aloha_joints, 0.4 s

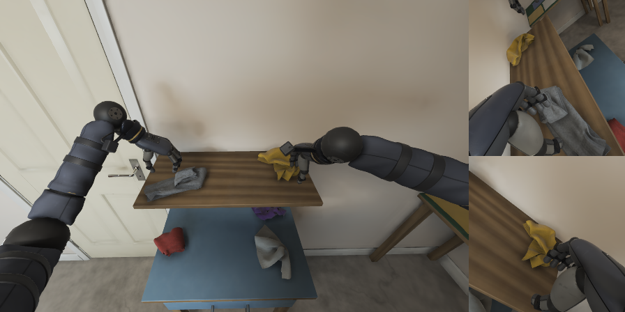R joints 85 54 -81 117 -128 76 -115, 560 -201 1244, 9 0 -100, 100 1 9, 55, tips 15 12 124, 21 82 125, 4 82 125, -12 82 121, -28 84 109. L joints 57 32 -26 79 74 -101 -53, 594 239 1224, 5 10 -99, -18 98 9, 55, tips 15 -12 124, 21 -82 125, 4 -82 125, -13 -83 122, -27 -84 109. Torso joints 913. Base. Head 0 38. Camera 136 -2 1638, 79 0 -62, 0 -100 0
[1.000, 0.566, -0.458, 1.377, 1.300, -1.762, -0.924, 0.57, 0.015, -0.012, 0.124, 0.021, -0.082, 0.125, 0.004, -0.082, 0.125, -0.013, -0.083, 0.122, -0.027, -0.084, 0.109, 1.485, 0.945, -1.417, 2.040, -2.230, 1.324, -2.011, 0.57, 0.015, 0.012, 0.124, 0.021, 0.082, 0.125, 0.004, 0.082, 0.125, -0.012, 0.082, 0.121, -0.028, 0.084, 0.109, 0.913, 0.000, 0.000, 0.000, -0.002, 0.664]

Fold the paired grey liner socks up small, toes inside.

[1.019, 0.537, -0.487, 1.356, 1.278, -1.761, -0.931, 0.57, 0.015, -0.012, 0.124, 0.021, -0.082, 0.126, 0.004, -0.082, 0.125, -0.013, -0.083, 0.122, -0.027, -0.084, 0.109, 1.485, 0.943, -1.418, 2.037, -2.230, 1.325, -2.012, 0.57, 0.015, 0.012, 0.124, 0.021, 0.082, 0.125, 0.004, 0.082, 0.126, -0.012, 0.082, 0.121, -0.028, 0.084, 0.109, 0.913, 0.000, 0.000, 0.000, 0.000, 0.663]
